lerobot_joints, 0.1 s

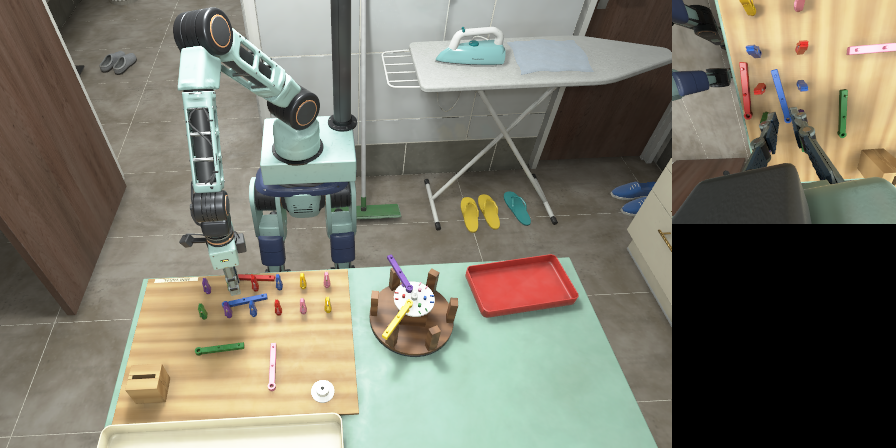R joints 49 33 30 119 -29 34 -100, 414 -168 100, 0 0 -100, 98 19 0, 23. Torso joints 452. Base. Camera 1163 82 1131, -67 1 -74, 4 100 -2
{"j1.pos": 48.8, "j2.pos": 33.2, "j3.pos": 29.9, "j4.pos": 119.2, "j5.pos": -28.9, "j6.pos": 34.5, "j7.pos": -99.9, "grip.pos": 17, "t1.pos": 451.7, "forward.pos": 0.0, "left.pos": 0.0, "turn_left.pos": 0.0}

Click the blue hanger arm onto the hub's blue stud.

{"j1.pos": 48.4, "j2.pos": 33.4, "j3.pos": 29.6, "j4.pos": 119.3, "j5.pos": -29.2, "j6.pos": 34.2, "j7.pos": -99.6, "grip.pos": 17, "t1.pos": 451.6, "forward.pos": 0.0, "left.pos": 0.1, "turn_left.pos": 0.0}
